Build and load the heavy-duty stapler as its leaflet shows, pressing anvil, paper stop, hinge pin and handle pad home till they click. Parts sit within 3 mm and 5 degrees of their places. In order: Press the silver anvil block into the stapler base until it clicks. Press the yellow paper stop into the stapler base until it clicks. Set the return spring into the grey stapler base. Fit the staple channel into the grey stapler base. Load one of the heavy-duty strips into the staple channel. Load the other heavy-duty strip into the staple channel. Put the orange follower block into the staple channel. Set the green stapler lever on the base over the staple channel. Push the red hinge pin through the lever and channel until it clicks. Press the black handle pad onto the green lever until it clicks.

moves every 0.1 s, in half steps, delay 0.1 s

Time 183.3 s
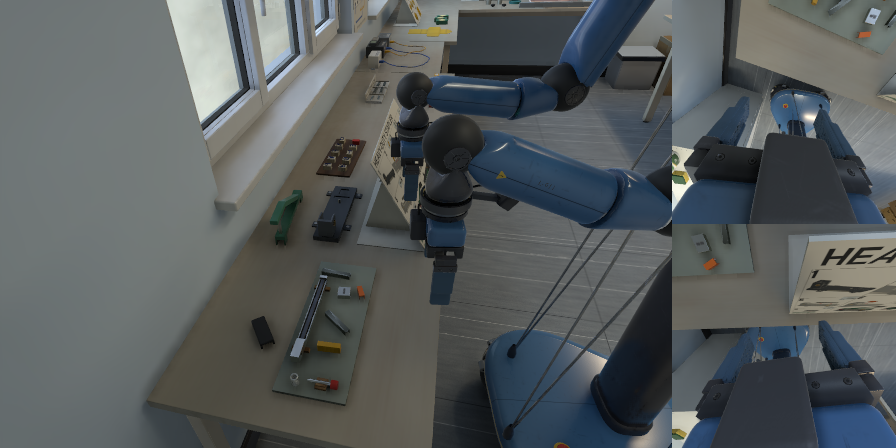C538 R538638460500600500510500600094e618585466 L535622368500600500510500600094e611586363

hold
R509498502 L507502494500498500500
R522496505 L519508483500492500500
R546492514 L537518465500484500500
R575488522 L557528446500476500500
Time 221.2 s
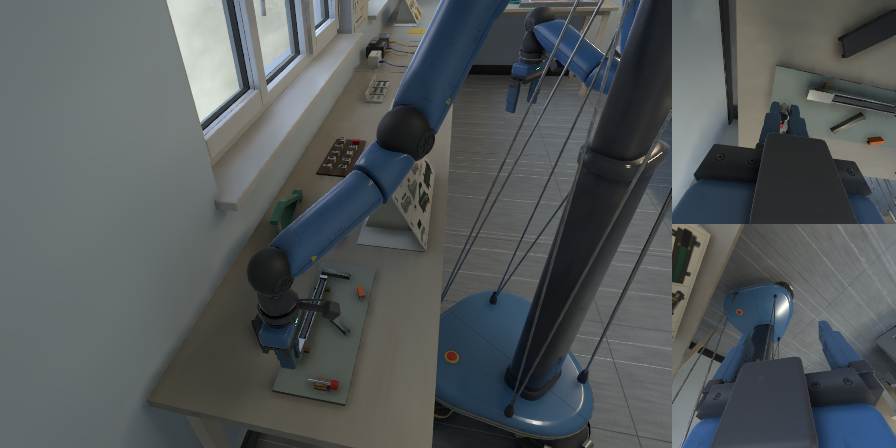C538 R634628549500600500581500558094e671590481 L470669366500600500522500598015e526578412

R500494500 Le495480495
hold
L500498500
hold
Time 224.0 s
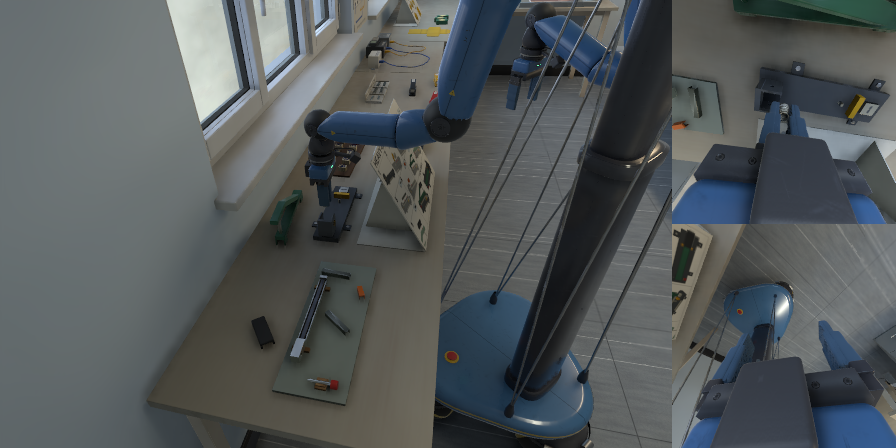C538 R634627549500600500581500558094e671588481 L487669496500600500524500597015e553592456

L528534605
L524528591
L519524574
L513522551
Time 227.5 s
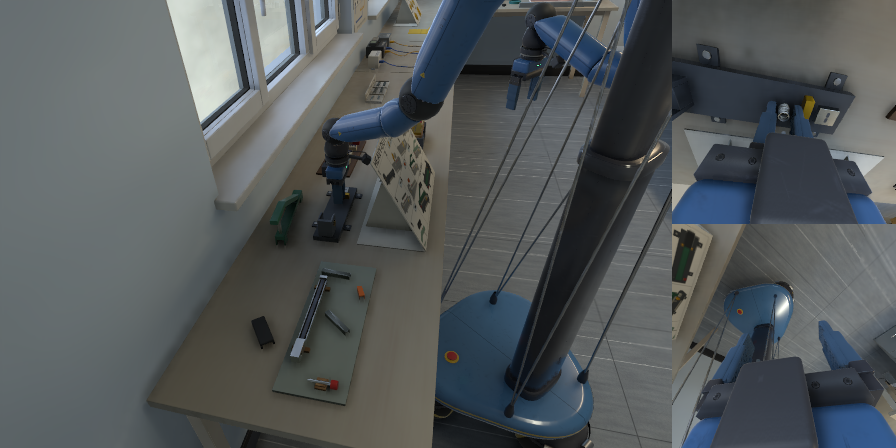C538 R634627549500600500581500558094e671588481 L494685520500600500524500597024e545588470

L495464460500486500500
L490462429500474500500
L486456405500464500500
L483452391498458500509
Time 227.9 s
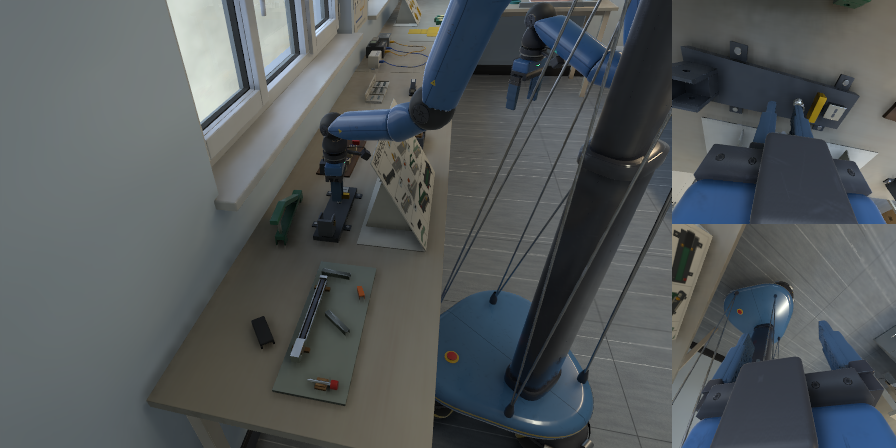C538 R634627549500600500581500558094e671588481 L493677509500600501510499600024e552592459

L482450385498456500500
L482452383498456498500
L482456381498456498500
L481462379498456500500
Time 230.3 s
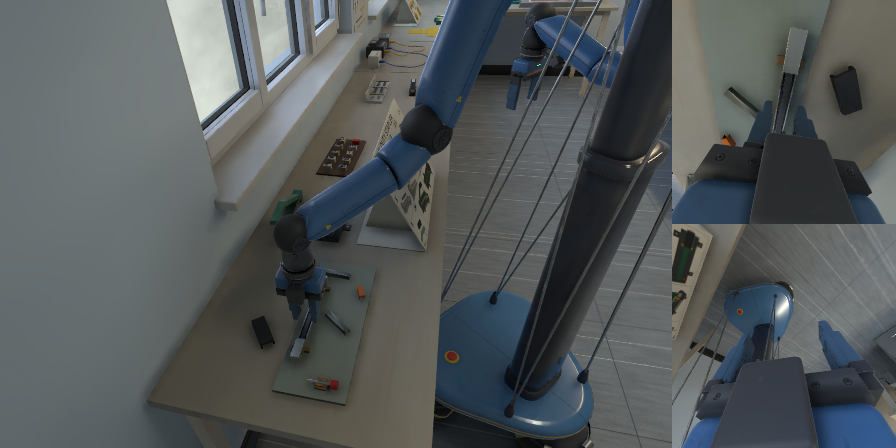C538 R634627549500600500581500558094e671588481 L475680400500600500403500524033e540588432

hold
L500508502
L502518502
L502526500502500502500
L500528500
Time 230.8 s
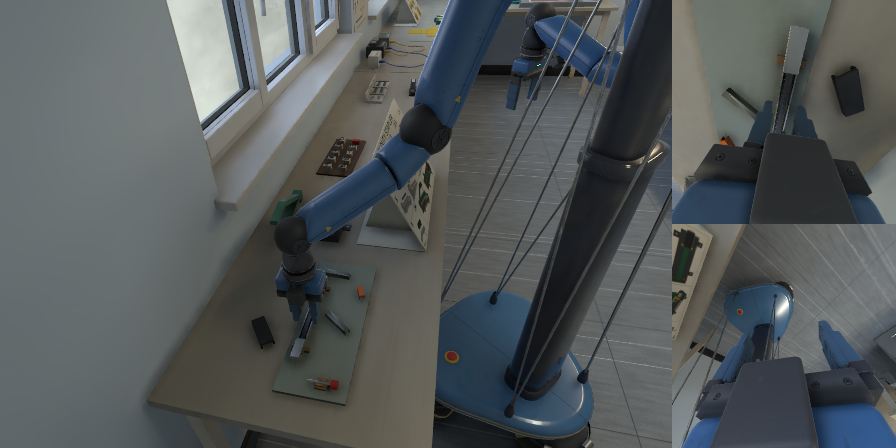C538 R634627549500600500581500558094e671588481 L475683400500600500403500524033e538588431

L500522500500500500500
L500514500
hold
L500500500
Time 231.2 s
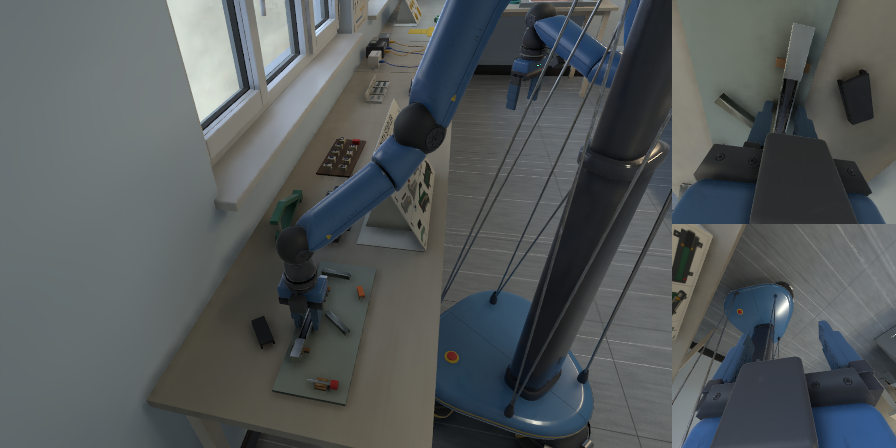C538 R634627549500600500581500558094e671588481 L475687400500600500403500524033e536586430

L500500500500500500475
hold
hold
hold
hold
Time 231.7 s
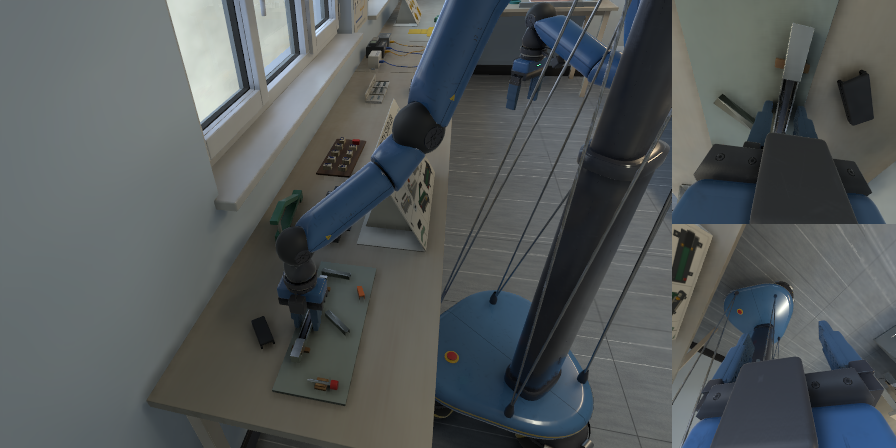C538 R634627549500600500581500558094e671588481 L475687400500600500403500524023e536586430

hold
hold
hold
L502484502
L503470508
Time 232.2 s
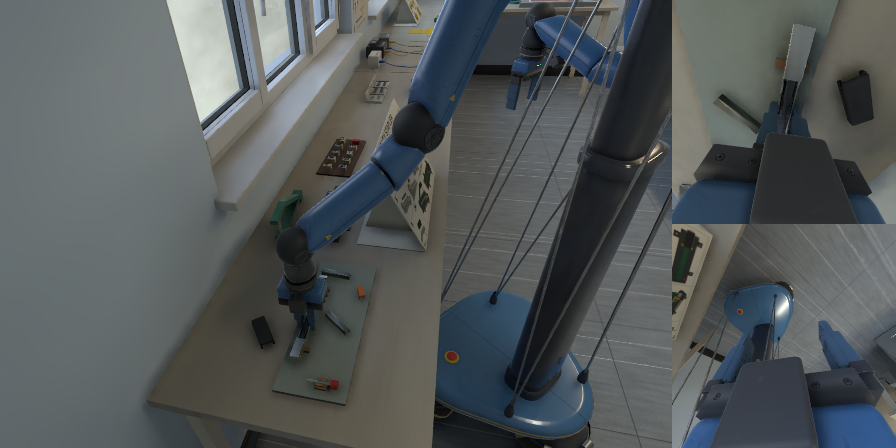C538 R634627549500600500581500558094e671588481 L475687400500600500403500524019e537587431

L509468529
L520472557
L529472584
L533472600
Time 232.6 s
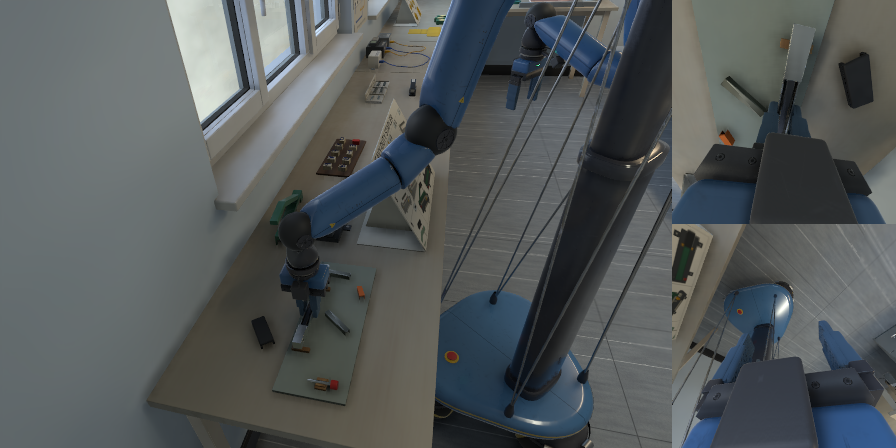C538 R634627549500600500581500558094e671588481 L478681409500600500403500524019e548591439

L537472607
L537472609
L533476610
L528478613
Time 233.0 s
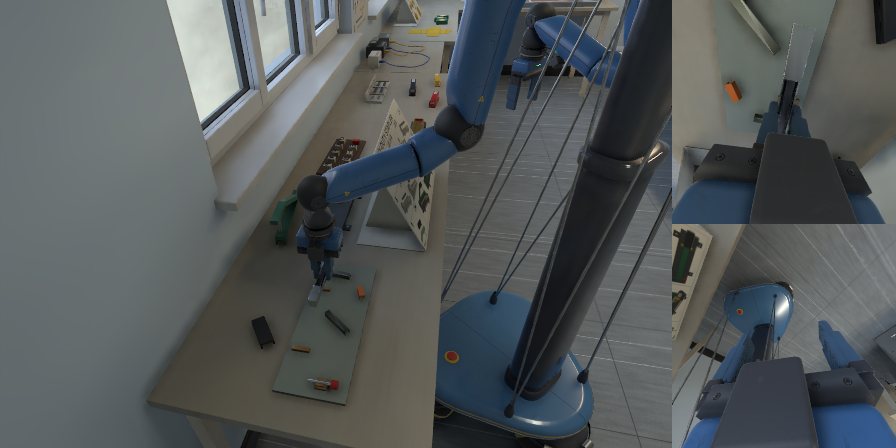C538 R634627549500600500581500558094e671588481 L486674433500600500403500524019e564594446

L522480614
L518484617
L512488618
L506490619
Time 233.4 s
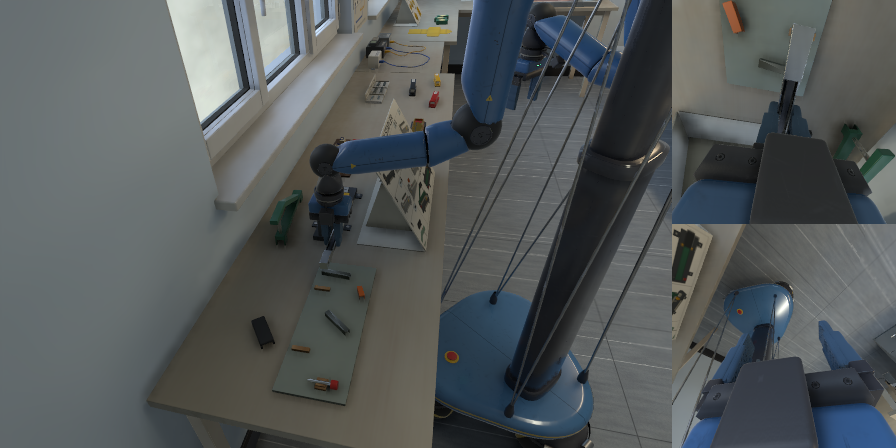C538 R634627549500600500581500558094e671588481 L491671458500600499403500524019e568594446

L500494620502502500500
L496496618
L493496615
L494498609
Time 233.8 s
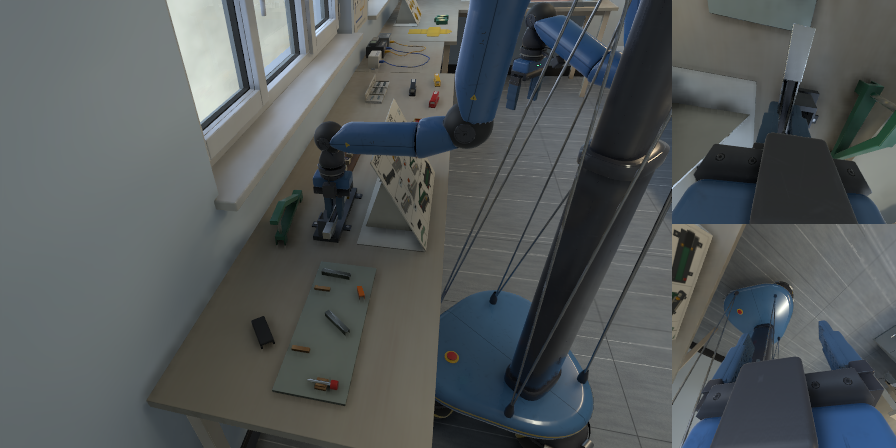C538 R634627549500600500581500558094e671588481 L492670484500600499403500525019e561594450

L494498592
L495498574
L497504551
L497510529
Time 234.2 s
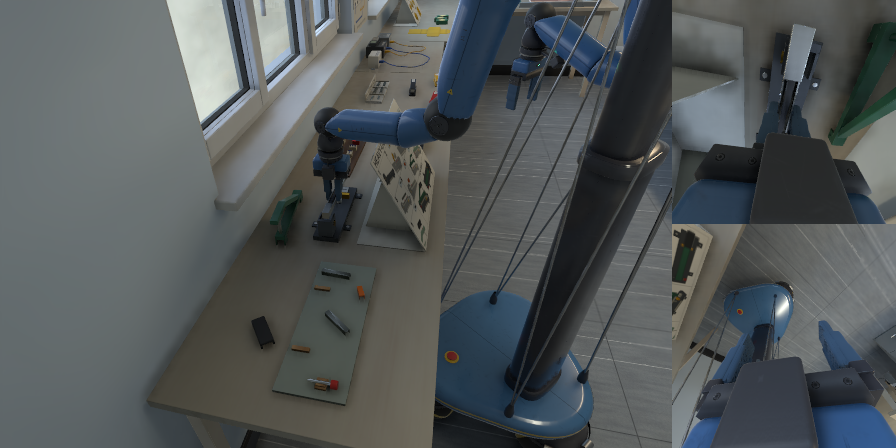C538 R634627549500600500581500558094e671588481 L491670502500600500403500525019e554592457

L498508513
L499504504
L500502500
hold
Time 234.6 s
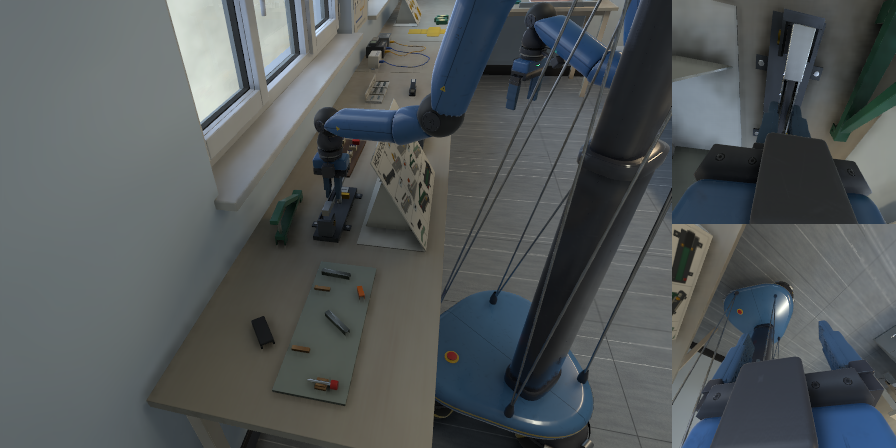C538 R634627549500600500581500558094e671588481 L491672505500600500403500525019e552592458

hold
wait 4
L498506500
L498516500
L498522498
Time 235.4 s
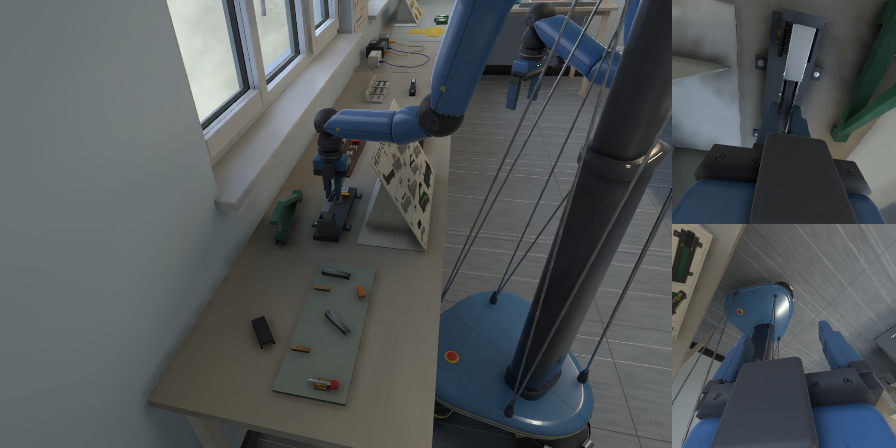C538 R634627549500600500581500558094e671588481 L490673505500600500403500525019e552592459

L500524498
L500522498
L500516498
L500510498
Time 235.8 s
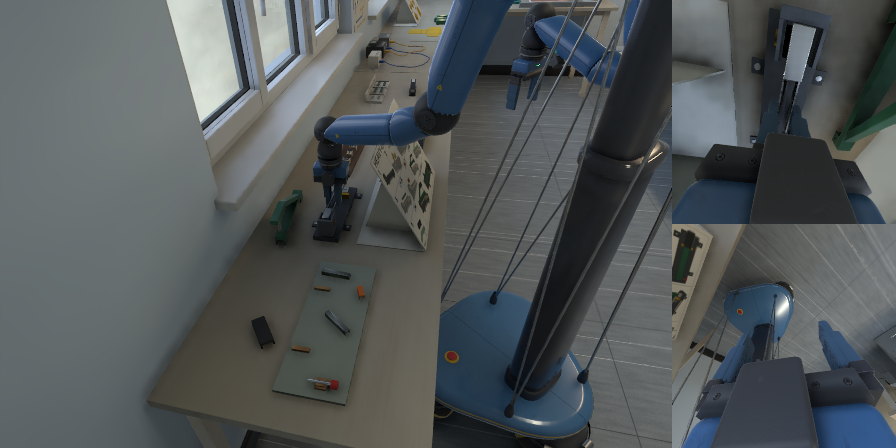C538 R634627549500600500581500558094e671588481 L490679504500600500403500525019e550591460

L500508500
L502508500
L500506500
L500502500
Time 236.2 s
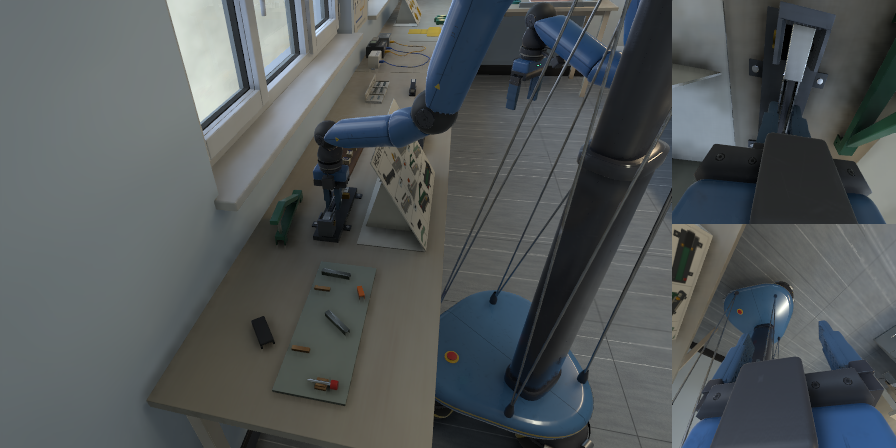C538 R634627549500600500581500558094e671588481 L490681504500600500403500525019e549591460

hold
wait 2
L502500500500500500510
L500500500500500500508
hold
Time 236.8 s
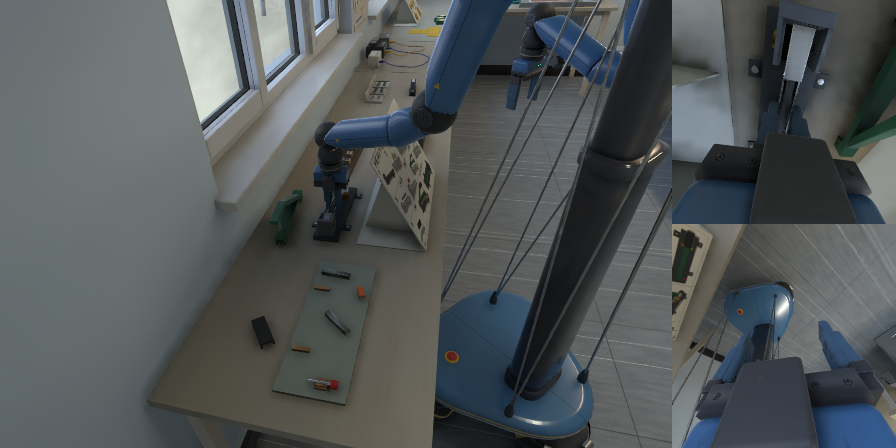C538 R634627549500600500581500558094e671588481 L490681504500600500403500525024e549591461

hold
hold
hold
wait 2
L502484500
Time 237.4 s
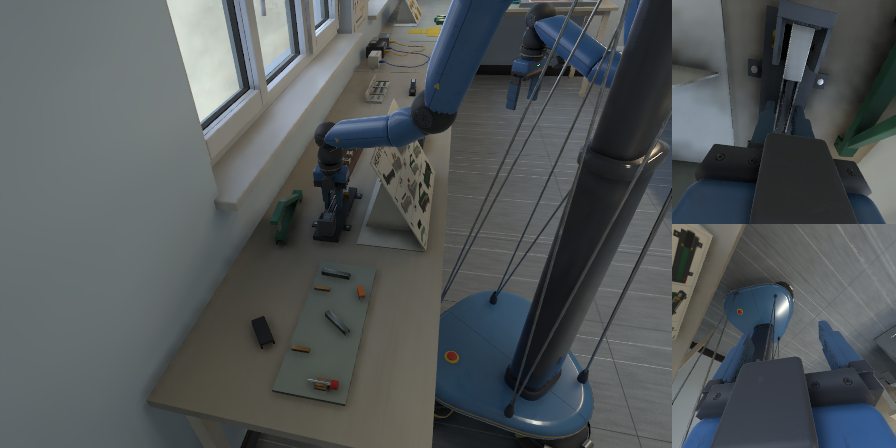C538 R634627549500600500581500558094e671588481 L490681504500600500403500525027e549591461

L501466494500498500500
L501450471500492500500
L501442445500486500500
L504448416500480500500
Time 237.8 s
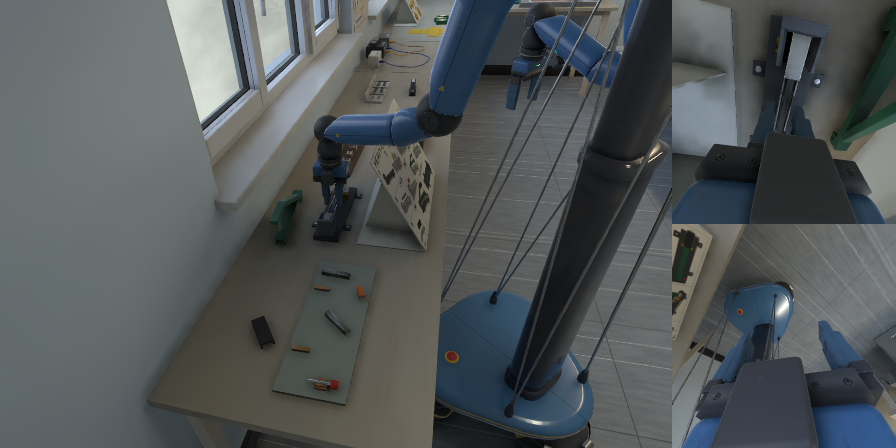C538 R634627550500600500581500558094e671588481 L490673500500600500402500521027e555593455

L504456394500474500500
L502462384498470500500
L502466384498470500500
L504474382498470498500
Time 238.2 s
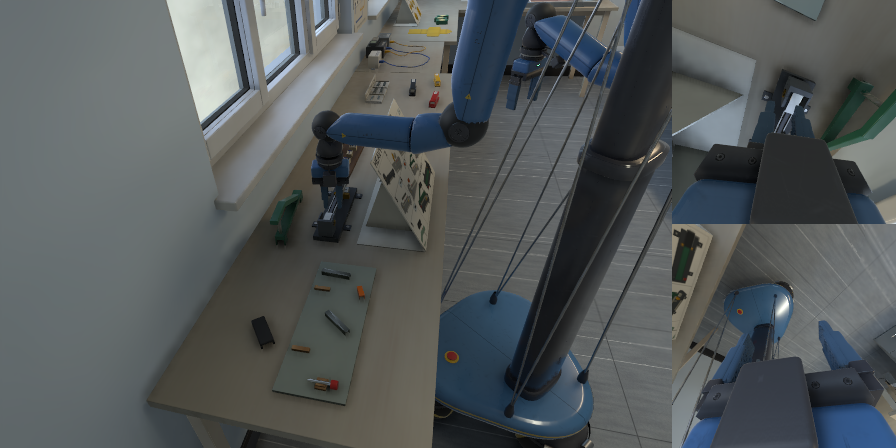C538 R634627549500600500581500558094e671588481 L491663477500600501400499501027e566594447

L504482380498468498500
L503494378498468500500
L503508376498470500500
L503522378498470500500
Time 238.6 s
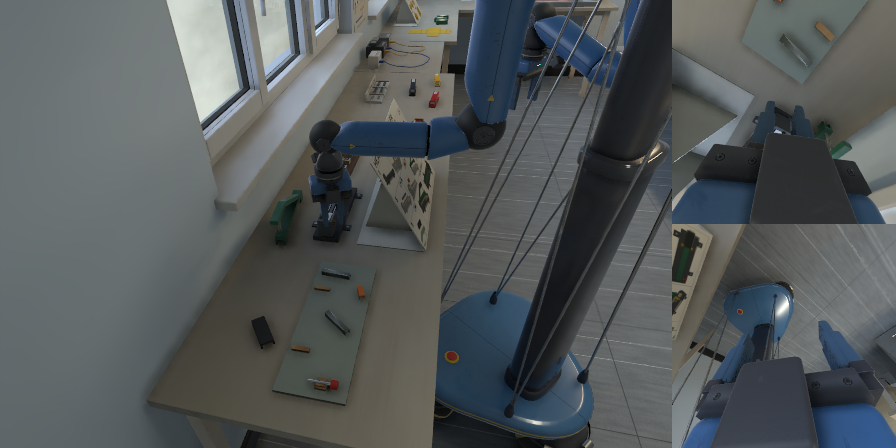C538 R634627549500600500581500558094e671588481 L491660451500600501403500478027e571594446

L502532382498470500500
L500542384498470500500
L503550388498470500500
L502550392498472500500
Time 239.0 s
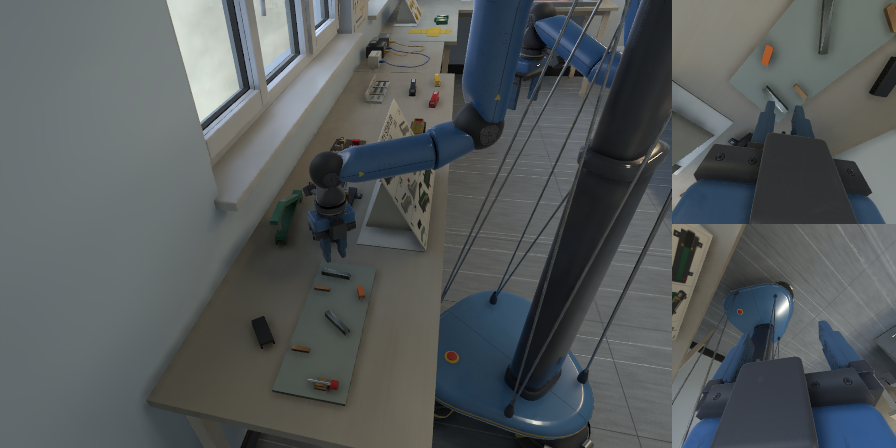C538 R634627549500600500581500558094e671588481 L491668425500600501410500456027e566594446

L503548398498474498500
L501544415498480498500
L501542435498484500500
L501536461498490500500
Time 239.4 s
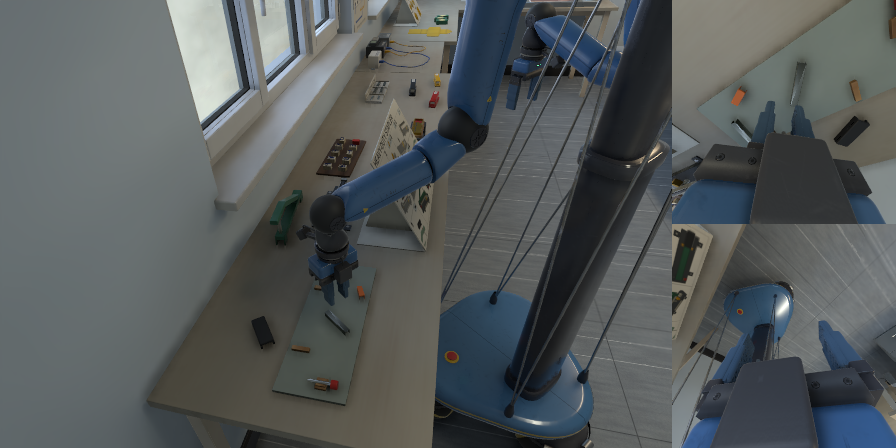C538 R634627549500600500581500558094e671588481 L492678405500600501419501441027e557593440

L501528484498496500500
L499518494
L500510500
hold
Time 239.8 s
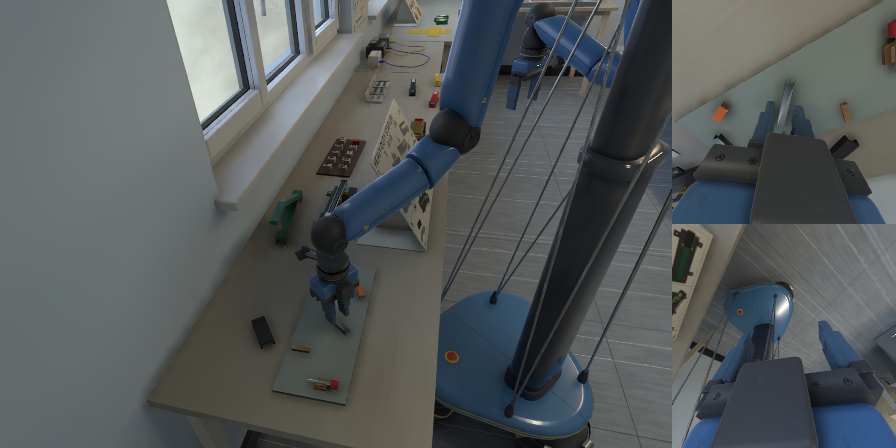C538 R634627549500600500581500558094e671588481 L492684401500600500421500439027e555593438

hold
hold
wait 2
L500508498
L497516496
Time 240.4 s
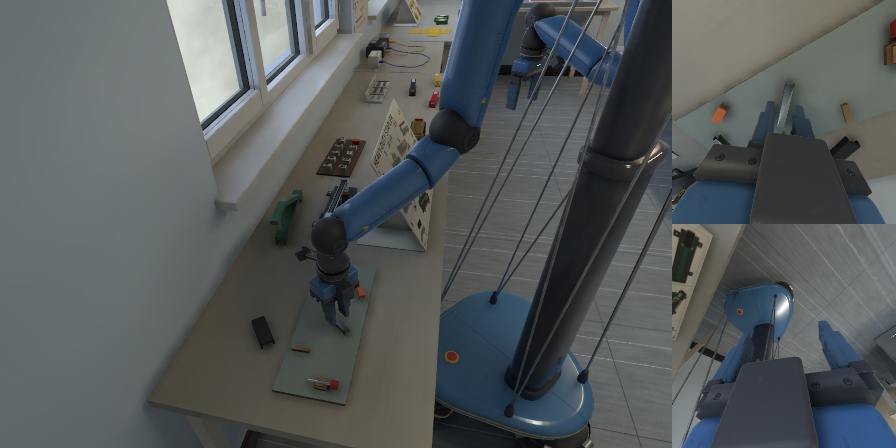C538 R634627549500600500581500558094e671588481 L492684402500600500421500439027e554593438

L498516498
L498512500
L500508500500502500500
hold
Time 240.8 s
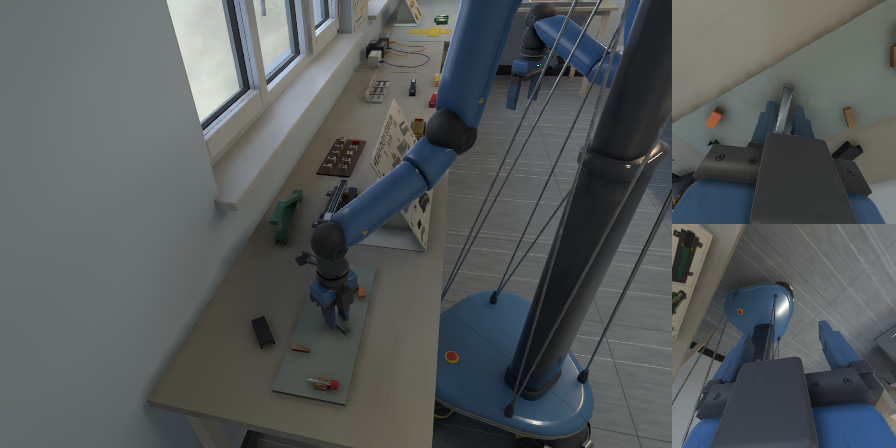C538 R634627549500600500581500558094e671588481 L491688401500600500421500439027e553592437

hold
L500498500500500500482
hold
hold
hold
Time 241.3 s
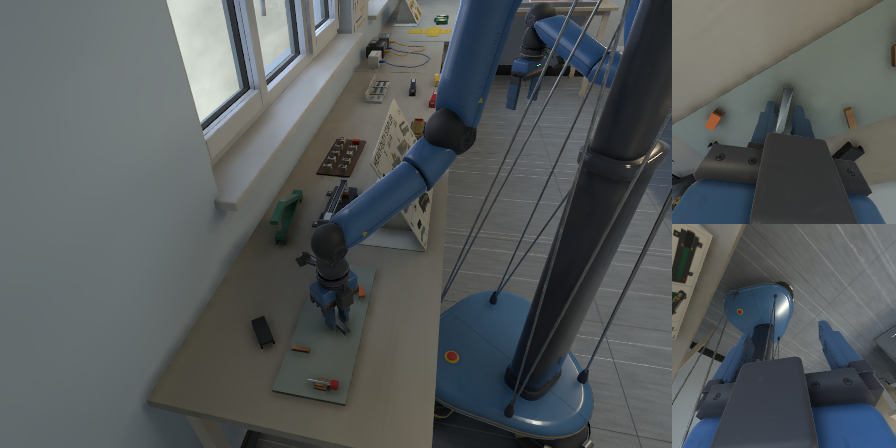C538 R634627549500600500581500558094e671588481 L491688401500600500420500439020e553592437

hold
L500500500
L500500500500500500496
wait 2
L501486504
L500470512500502500500
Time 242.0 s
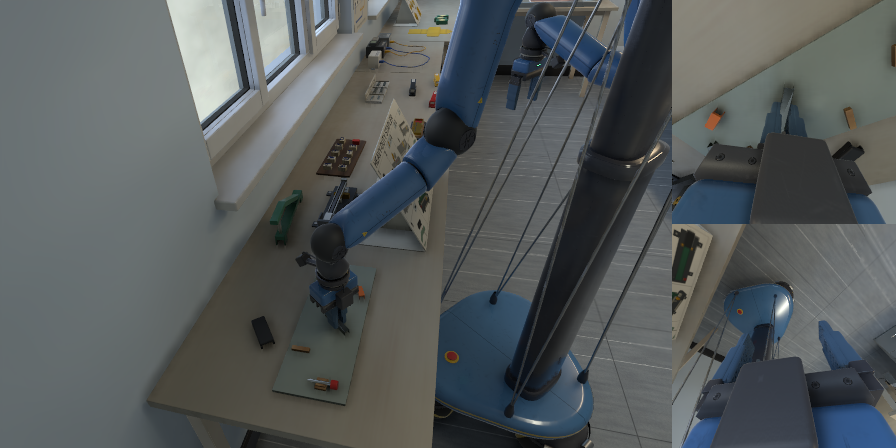C538 R634627549500600500581500558094e671588481 L491687401500600500420500439012e553592438

L501464538500508500500
L502462569500514500500
L504458595502520500500
L505452609502522500500
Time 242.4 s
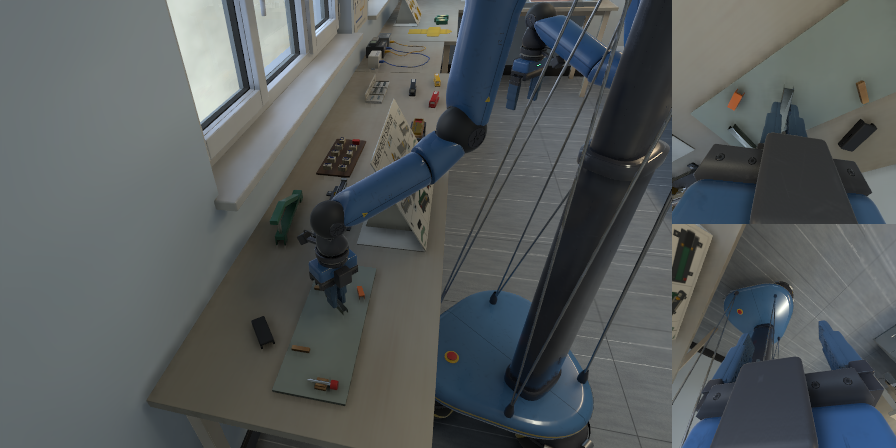C538 R634627549500600500581500558094e671588481 L492678415500600500415500448012e562594444

L503450613502522500500
L503452613502524500500
L502456615502524500500
L502460617502524500500
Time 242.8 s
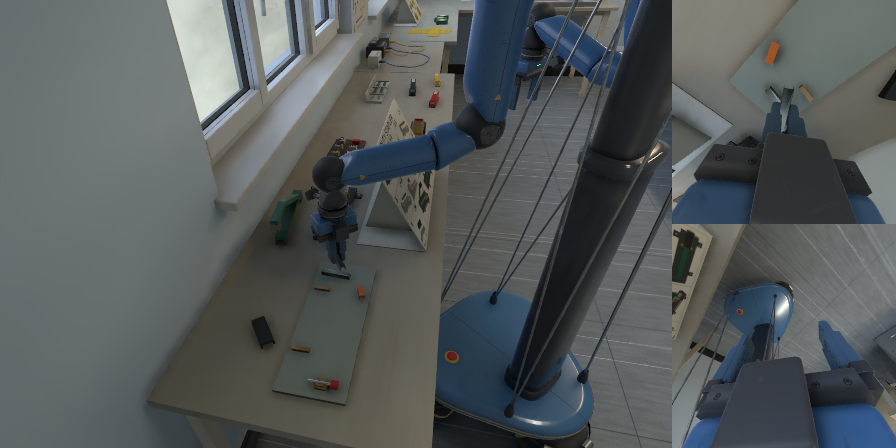C538 R634627549500600500581500558094e671588481 L493667440500600500407500463012e571594446

L505466621502524500500
L503474623502526500500
L503484623502526500500
L501492626502526500500
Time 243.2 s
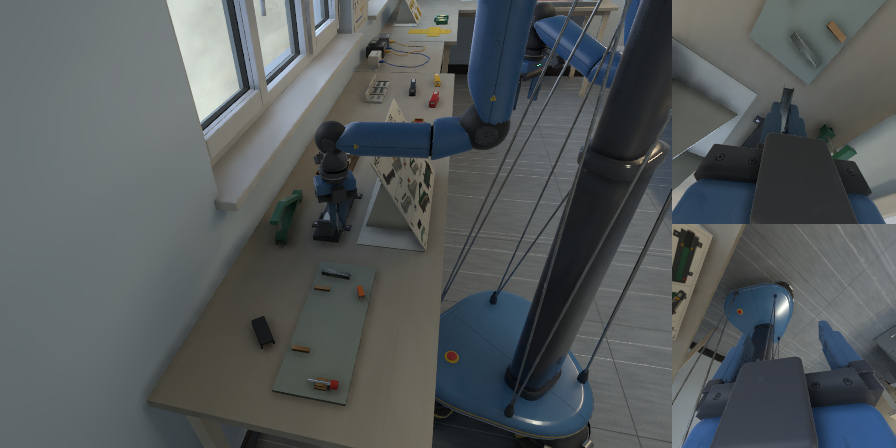C538 R634627549500600500581500558094e671588481 L494661467500600499402500482012e570594446

L501502626502526500500
L503510625502526500500
L503518625502526500500
L503524623502524500500
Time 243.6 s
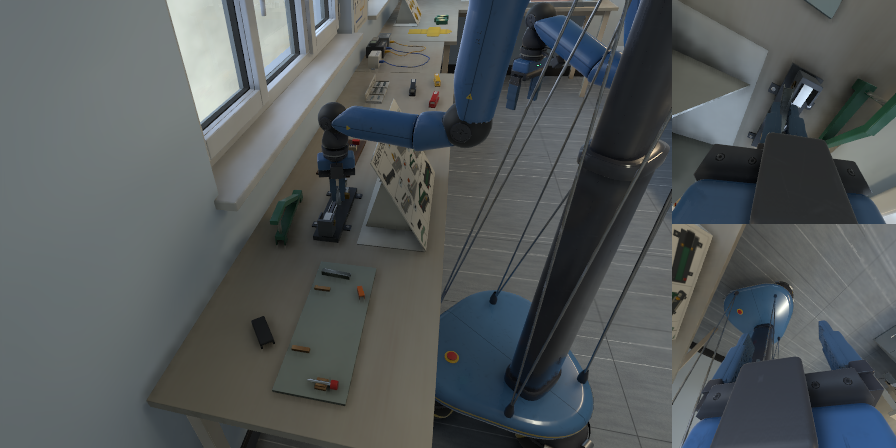C538 R634627549500600500581500558094e671588481 L495663494500600499400500502012e561594451

L503526621502524500500
L502524615502524500500
L503520599502520500500
L502518581502516500500
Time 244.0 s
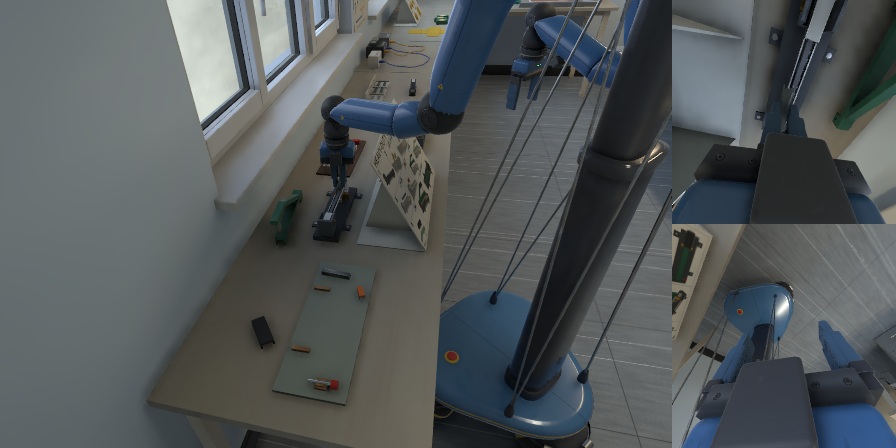C538 R634627549500600500581500558094e671588481 L496669518500600500402500518012e551591464

L501518555502512500500
L500518533502508500500
L500514514
L501508504
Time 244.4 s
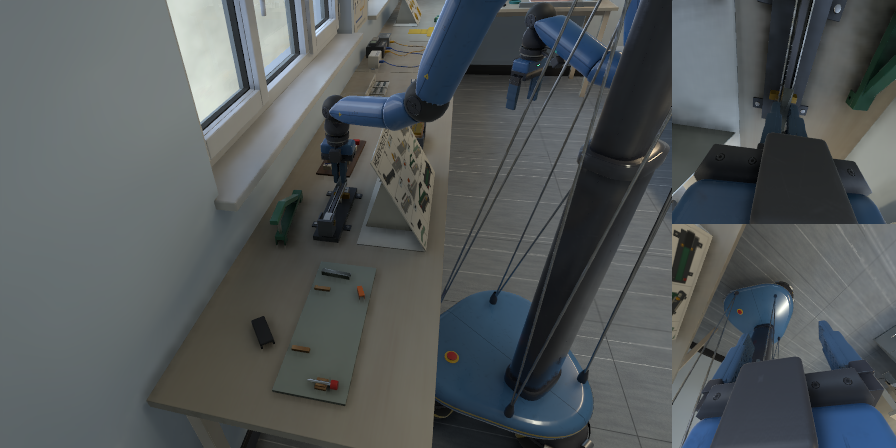C538 R634627549500600500581500558094e671588481 L496673527500600500403500525012e546588470

hold
hold
hold
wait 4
L500508500
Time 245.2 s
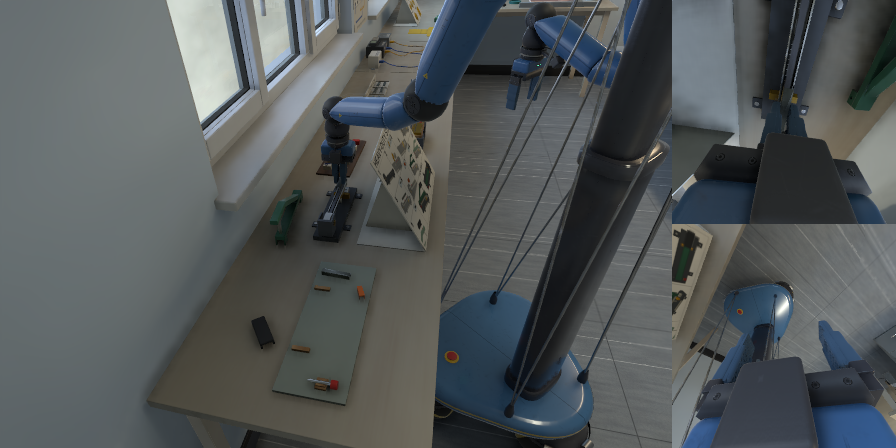C538 R634627549500600500581500558094e671588481 L496673527500600501403500525012e546588470

L502516502
L502516502
L500514502
L500512500
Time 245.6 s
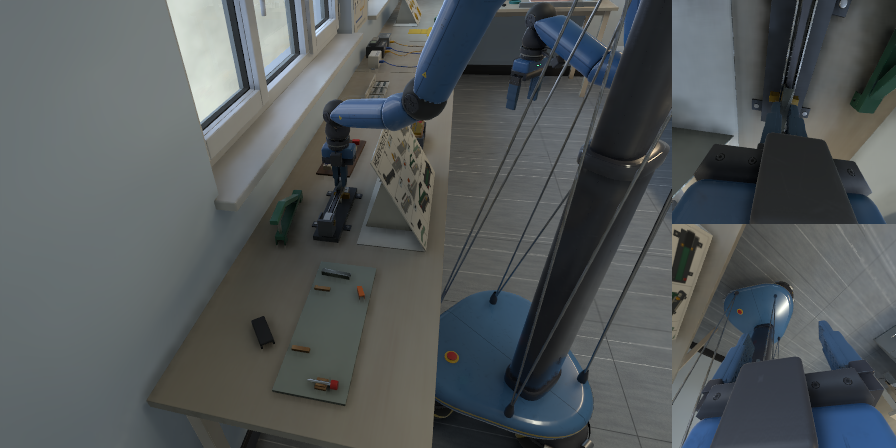C538 R634627549500600500581500558094e671588481 L496676527500600500403500525012e545587472

L500510500
L500508500
L500506502
hold
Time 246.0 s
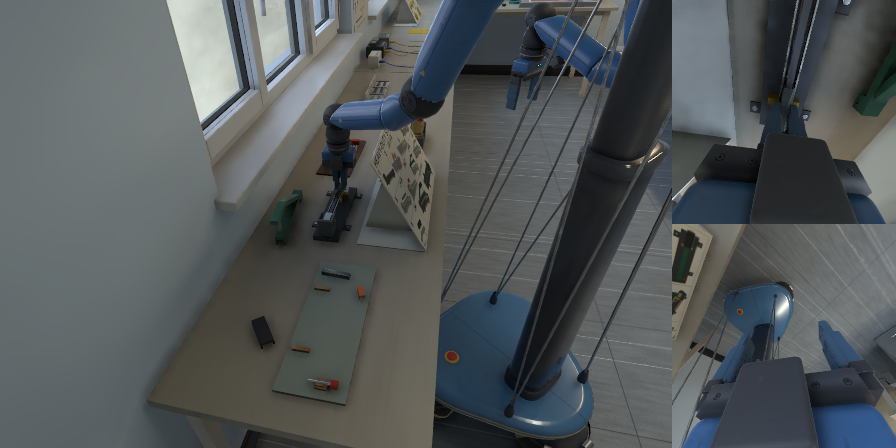C538 R634627549500600500581500558094e671588481 L496678527500600500403500525012e545587473

hold
hold
L500498502500500500510
L500498500500500500509
hold
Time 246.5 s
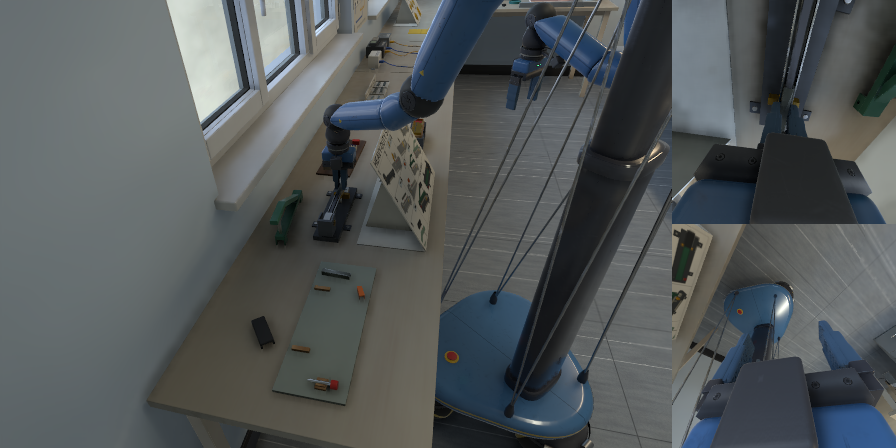C538 R634627549500600500581500558094e671588481 L496679527500600500403500525012e544587473

hold
hold
hold
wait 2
L500486498
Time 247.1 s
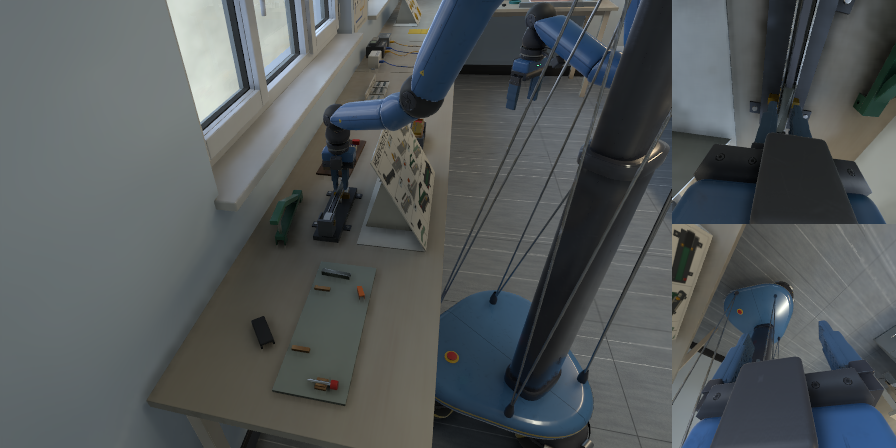C538 R634627549500600500581500558094e671588481 L496679527500600500403500525021e545587473

L499474492500504500500
L492476467500518500500
L483484438500534500500
L474484411500548500500
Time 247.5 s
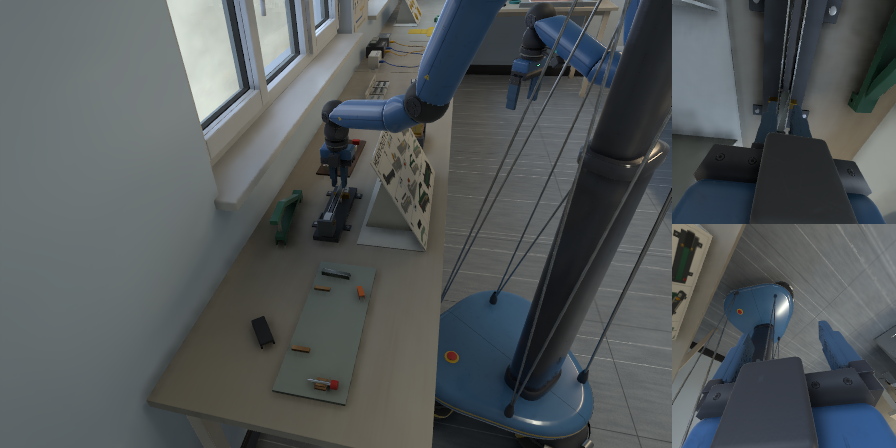C538 R634627550500600500581500558094e671588481 L494674520500600501407500538021e548589467

L472484395500558500506
L472486387498562500500
L474488385498562500500
L482492385498564500500
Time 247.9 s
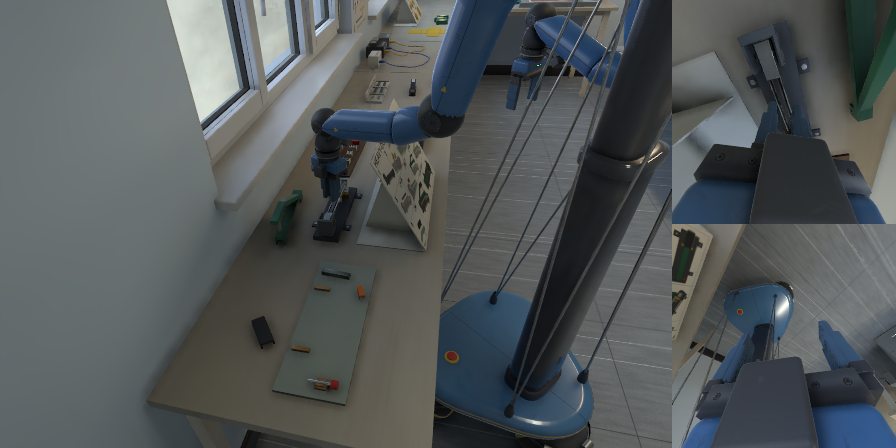C538 R634627549500600500581500558094e671588481 L488670496500600501434500575027e554592455

L490496384498564500500
L496502383498564500500
L504506382498564500500
L512510382500564500500
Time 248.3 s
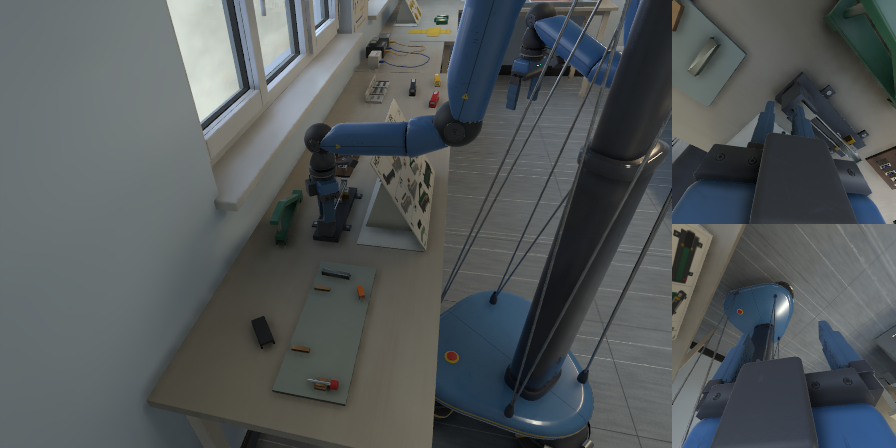C538 R634627549500600500581500558094e671588481 L487670470500600500477500597027e561594448

L516516384500562500500
L518520391498558500500
L516524404496552503500
L512536429498538500500
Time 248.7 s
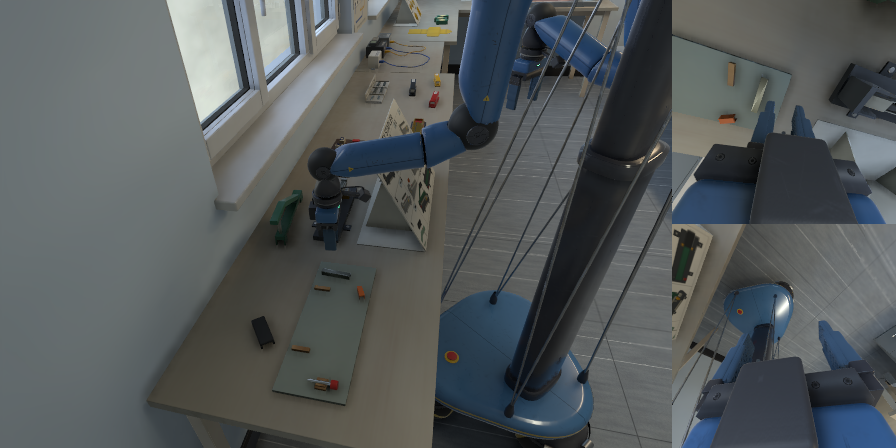C538 R634627549500600500581500558094e671588481 L490674447500600501521499598027e567594446

L509548456498524500500
L503542479498512500500
L501528492498504500500
L498516498
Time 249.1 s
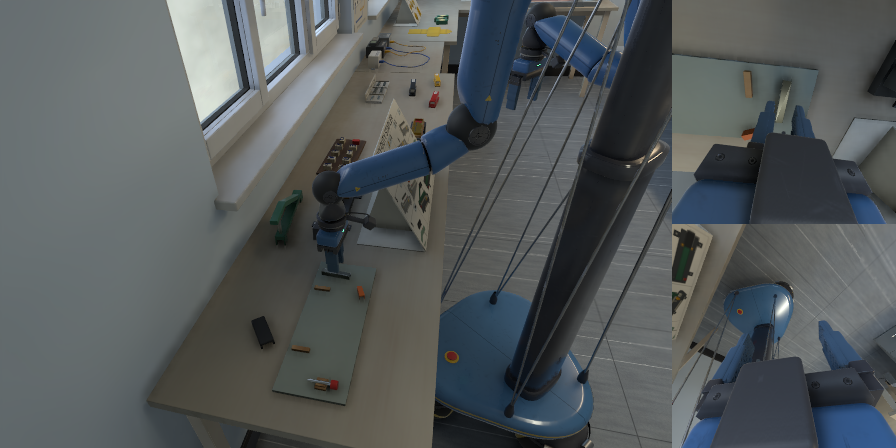C538 R634627549500600500581500558094e671588481 L491683440500600500532500595027e565594446

L500508500
L500502500
hold
hold
hold
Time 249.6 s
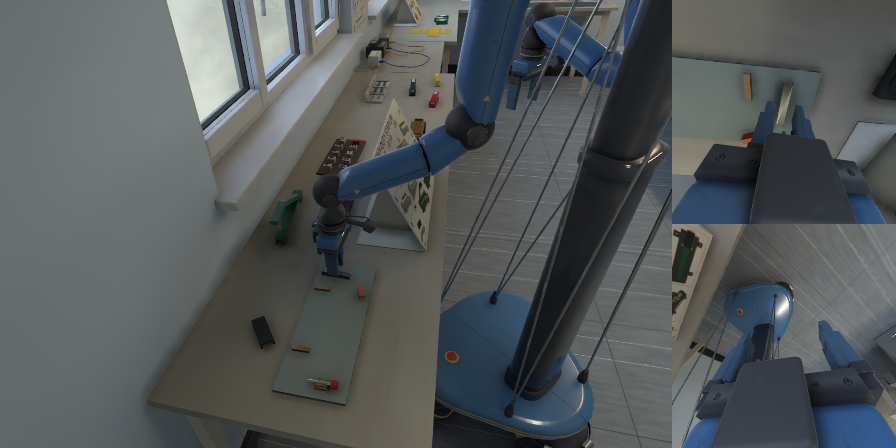C538 R634627549500600500581500558094e671588481 L491684440500600500532500595027e564594446

hold
L500510500
L500518500
L500516500
L500512500
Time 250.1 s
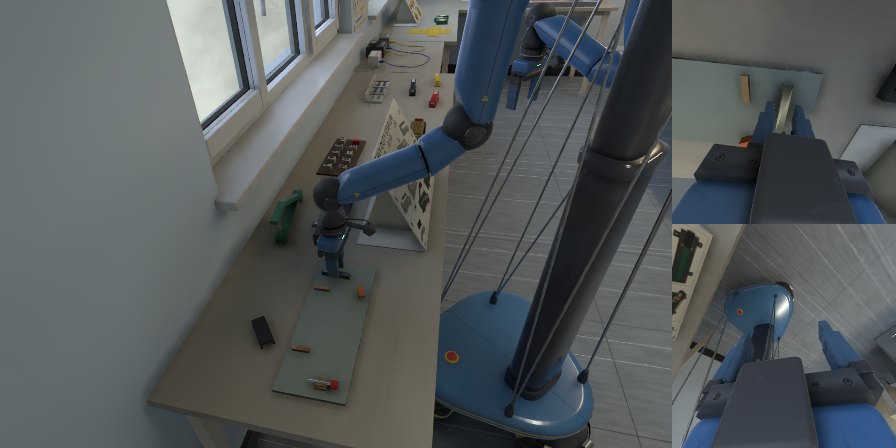C538 R634627549500600500581500558094e671588481 L491687440500600500532500595027e563594446

hold
hold
L500500500500500500482
L500500500
hold
